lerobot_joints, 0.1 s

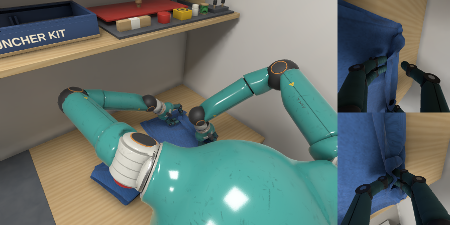R joints 126 16 -113 99 -90 72 -24, 419 9 34, 28 -33 -90, 58 -68 44, 0, tips 0 -9 144, 12 3 146, -12 3 146. L joints 80 75 -82 109 -114 21 18, 560 167 50, 50 -53 -68, 46 -51 73, 30, tips 0 24 145, 12 -23 147, -12 -23 146. Torso joints 443. Base. Camera -224 139 738, 76 7 -65, 12 -99 3
{"right_j1.pos": 126.3, "right_j2.pos": 15.6, "right_j3.pos": -112.5, "right_j4.pos": 99.1, "right_j5.pos": -89.5, "right_j6.pos": 72.1, "right_j7.pos": -23.9, "right_grip.pos": 0, "right_thumb_x.pos": 0.0, "right_thumb_y.pos": -9.1, "right_thumb_z.pos": 143.9, "right_index_x.pos": 11.5, "right_index_y.pos": 3.1, "right_index_z.pos": 146.5, "right_middle_x.pos": -11.5, "right_middle_y.pos": 3.3, "right_middle_z.pos": 146.0, "left_j1.pos": 79.6, "left_j2.pos": 75.2, "left_j3.pos": -81.7, "left_j4.pos": 108.8, "left_j5.pos": -113.7, "left_j6.pos": 20.7, "left_j7.pos": 17.9, "left_grip.pos": 24, "left_thumb_x.pos": 0.0, "left_thumb_y.pos": 24.1, "left_thumb_z.pos": 145.2, "left_index_x.pos": 11.5, "left_index_y.pos": -22.8, "left_index_z.pos": 146.5, "left_middle_x.pos": -11.5, "left_middle_y.pos": -22.6, "left_middle_z.pos": 146.4, "t1.pos": 442.6, "forward.pos": 0.0, "left.pos": 0.0, "turn_left.pos": 0.0}

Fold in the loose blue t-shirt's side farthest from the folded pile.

{"right_j1.pos": 126.2, "right_j2.pos": 15.7, "right_j3.pos": -112.6, "right_j4.pos": 99.1, "right_j5.pos": -89.6, "right_j6.pos": 72.1, "right_j7.pos": -23.9, "right_grip.pos": 0, "right_thumb_x.pos": 0.0, "right_thumb_y.pos": 19.0, "right_thumb_z.pos": 125.9, "right_index_x.pos": 11.5, "right_index_y.pos": -21.2, "right_index_z.pos": 131.3, "right_middle_x.pos": -11.5, "right_middle_y.pos": -19.8, "right_middle_z.pos": 132.0, "left_j1.pos": 84.6, "left_j2.pos": 75.7, "left_j3.pos": -83.5, "left_j4.pos": 109.3, "left_j5.pos": -106.9, "left_j6.pos": 27.6, "left_j7.pos": 14.2, "left_grip.pos": 23, "left_thumb_x.pos": 0.0, "left_thumb_y.pos": 24.1, "left_thumb_z.pos": 145.2, "left_index_x.pos": 11.5, "left_index_y.pos": -23.4, "left_index_z.pos": 146.4, "left_middle_x.pos": -11.5, "left_middle_y.pos": -22.4, "left_middle_z.pos": 146.4, "t1.pos": 442.6, "forward.pos": 0.2, "left.pos": 0.0, "turn_left.pos": 0.0}
